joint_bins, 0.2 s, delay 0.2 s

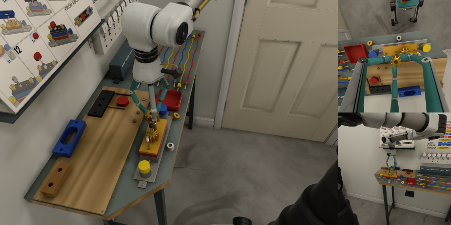R joints 78 51 -94 122 76 -83 19, 487 -186 131, 1 -1 -100, 60 80 0, 26, tips 0 -14 198, 19 11 199, -19 11 199. Torso joints 504. Base. Camera 314 303 663, 17 -67 -72, -98 -21 -3

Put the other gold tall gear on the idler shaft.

128 128 128 128 128 128 128 16 128 128 128 128 128 128 128 128 128 128 128 128 128
